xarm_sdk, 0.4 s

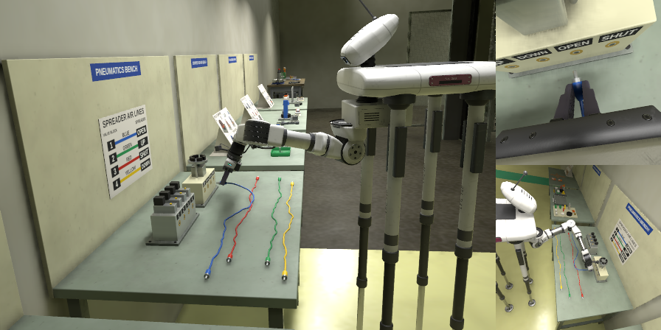R 735 -288 867, 43 -7 -90, -15 -99 1, 15. Base. Camera 622 1487 1420, 0 -97 -26, -100 2 -5
arm.set_servo_cartesian([734.5, -287.8, 867.5, 179.5, -25.7, -8.2])
arm.set_gripper_position(112)
base.move(0.0, 0.0, 0.0)

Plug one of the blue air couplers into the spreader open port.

arm.set_servo_cartesian([740.8, -292.2, 868.4, 179.5, -25.7, -8.2])
arm.set_gripper_position(3)
base.move(0.0, 0.2, 0.0)
